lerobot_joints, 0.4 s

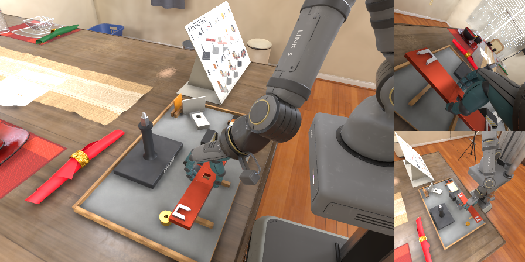R joints 11 29 54 129 -95 45 120, 404 202 96, 0 0 -100, 100 -9 0, 38, tips 13 13 105, 17 64 105, 3 64 105. Torso joints 524. Base. Camera 319 531 515, 23 -73 -64, -95 -31 2
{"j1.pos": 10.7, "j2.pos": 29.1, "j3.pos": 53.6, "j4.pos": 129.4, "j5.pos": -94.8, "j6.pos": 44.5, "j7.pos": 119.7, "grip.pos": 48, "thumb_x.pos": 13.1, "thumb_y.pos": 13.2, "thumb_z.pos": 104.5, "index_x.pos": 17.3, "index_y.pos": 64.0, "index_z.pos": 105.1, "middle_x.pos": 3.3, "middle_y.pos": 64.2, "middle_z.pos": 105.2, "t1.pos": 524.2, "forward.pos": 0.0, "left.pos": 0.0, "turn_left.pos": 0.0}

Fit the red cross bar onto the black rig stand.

{"j1.pos": 24.3, "j2.pos": 25.0, "j3.pos": 58.9, "j4.pos": 115.2, "j5.pos": -74.2, "j6.pos": 40.6, "j7.pos": 86.9, "grip.pos": 29, "thumb_x.pos": 14.8, "thumb_y.pos": 37.8, "thumb_z.pos": 98.1, "index_x.pos": 17.0, "index_y.pos": 47.2, "index_z.pos": 101.2, "middle_x.pos": 3.5, "middle_y.pos": 54.8, "middle_z.pos": 102.6, "t1.pos": 524.4, "forward.pos": 0.1, "left.pos": 0.0, "turn_left.pos": 0.0}
